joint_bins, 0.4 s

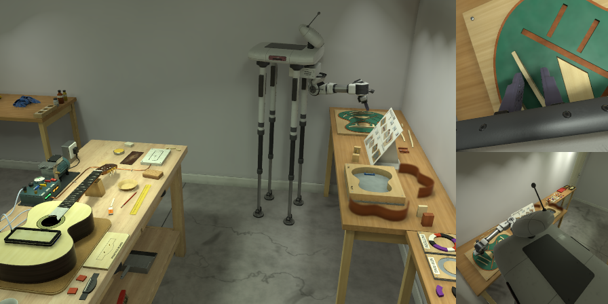R joints 22 100 -96 129 -111 82 102, 614 269 77, 42 9 -91, 14 -99 -4, 27. Torso joints 685. Base. Camera 846 -3214 1256, -35 83 -43, 92 38 -1

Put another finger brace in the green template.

129 123 124 90 128 133 146 62 128 128 128 128
